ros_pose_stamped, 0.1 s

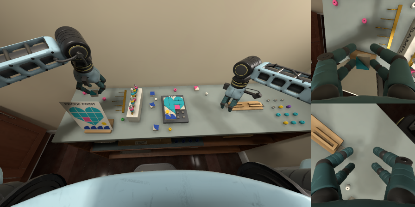R 416 -411 89, -19 -16 -97, -65 76 0, 36, tips 19 -26 131, 19 26 131, -19 26 131, -19 -26 131. L 470 261 201, 14 23 -96, 13 -97 -22, 25, tips 19 21 131, 19 -21 131, -19 -22 131, -19 22 131. Base. Head -3 56. Camera 124 -4 572, 55 -3 -83, -5 -100 0
right_pose: {position: {x: 0.4156, y: -0.4109, z: 0.0893}, orientation: {x: 0.343, y: -0.931, z: 0.042, w: 0.116}}
right_gripper: {position: 0.0362}
right_thumb: {thumb_x: 0.0186, thumb_y: -0.0259, thumb_z: 0.1310}
right_index: {index_x: 0.0186, index_y: 0.0265, index_z: 0.1307}
right_middle: {middle_x: -0.0186, middle_y: 0.0260, middle_z: 0.1311}
right_ring: {ring_x: -0.0186, ring_y: -0.0259, ring_z: 0.1309}
left_pose: {position: {x: 0.4697, y: 0.2612, z: 0.2006}, orientation: {x: -0.989, y: -0.055, z: -0.076, w: 0.113}}
left_gripper: {position: 0.0250}
left_thumb: {thumb_x: 0.0186, thumb_y: 0.0206, thumb_z: 0.1310}
left_index: {index_x: 0.0186, index_y: -0.0206, index_z: 0.1307}
left_middle: {middle_x: -0.0186, middle_y: -0.0216, middle_z: 0.1308}
left_ring: {ring_x: -0.0186, ring_y: 0.0217, ring_z: 0.1311}
base: {forward: 0.0000, left: 0.0000, turn_left: 0.000}
head: {pan: -0.050, tilt: 0.980}

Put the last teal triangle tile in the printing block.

right_pose: {position: {x: 0.4156, y: -0.4111, z: 0.0892}, orientation: {x: 0.343, y: -0.931, z: 0.042, w: 0.116}}
right_index: {index_x: 0.0186, index_y: 0.0265, index_z: 0.1306}
right_middle: {middle_x: -0.0186, middle_y: 0.0257, middle_z: 0.1310}
right_ring: {ring_x: -0.0186, ring_y: -0.0260, ring_z: 0.1310}
left_pose: {position: {x: 0.4603, y: 0.1789, z: 0.2220}, orientation: {x: -0.986, y: 0.108, z: -0.088, w: 0.095}}
left_gripper: {position: 0.0257}
left_thumb: {thumb_x: 0.0186, thumb_y: 0.0213, thumb_z: 0.1306}
left_index: {index_x: 0.0186, index_y: -0.0210, index_z: 0.1308}
left_middle: {middle_x: -0.0186, middle_y: -0.0191, middle_z: 0.1301}
left_ring: {ring_x: -0.0186, ring_y: 0.0188, ring_z: 0.1311}
base: {forward: 0.0000, left: -0.0001, turn_left: 0.000}
